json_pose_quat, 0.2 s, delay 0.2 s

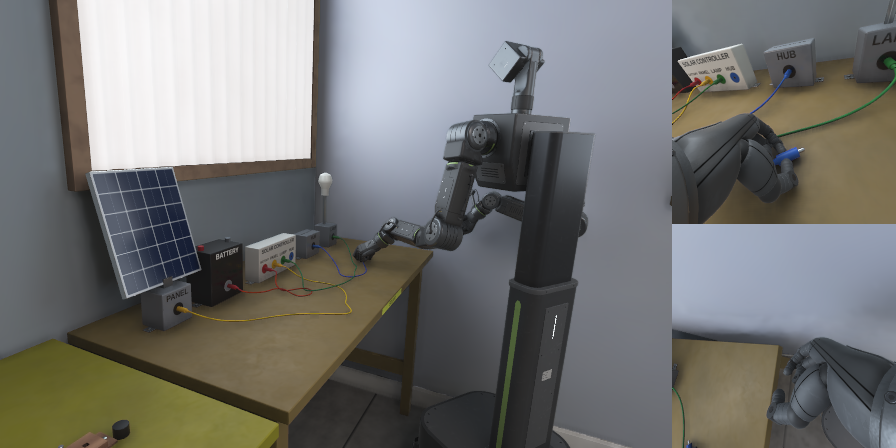R 362 -51 126, 36 83 -43, 47 -56 -68, 12, tips 14 22 90, 14 57 91, 5 37 62, -8 34 55, -18 32 50. L 458 321 0, 43 -12 -89, -27 -96 0, 1, tips 15 -29 89, 15 -48 91, 5 -37 54, -8 -34 49, -18 -34 44. Base. Camera -858 1176 477, 86 -47 -21, -48 -88 4
{"right": {"position": [0.362, -0.051, 0.126], "rotation": [0.452, -0.835, -0.126, -0.286], "gripper": 0.012, "thumb": [0.014, 0.022, 0.090], "index": [0.014, 0.057, 0.091], "middle": [0.005, 0.037, 0.062], "ring": [-0.008, 0.034, 0.055], "little": [-0.018, 0.032, 0.050]}, "left": {"position": [0.458, 0.321, 0.000], "rotation": [0.032, 0.963, -0.135, 0.230], "gripper": 0.001, "thumb": [0.015, -0.029, 0.089], "index": [0.015, -0.048, 0.091], "middle": [0.005, -0.037, 0.054], "ring": [-0.008, -0.034, 0.049], "little": [-0.018, -0.034, 0.044]}, "base": [0.000, 0.000, 0.000]}

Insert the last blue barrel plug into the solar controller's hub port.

{"right": {"rotation": [0.451, -0.836, -0.126, -0.286], "gripper": 0.013}, "left": {"position": [0.455, 0.348, 0.048], "rotation": [0.039, 0.969, -0.072, 0.235], "gripper": 0.000, "thumb": [0.015, -0.031, 0.088], "index": [0.016, -0.044, 0.089], "middle": [0.005, -0.038, 0.053], "ring": [-0.008, -0.035, 0.047], "little": [-0.018, -0.035, 0.043]}}
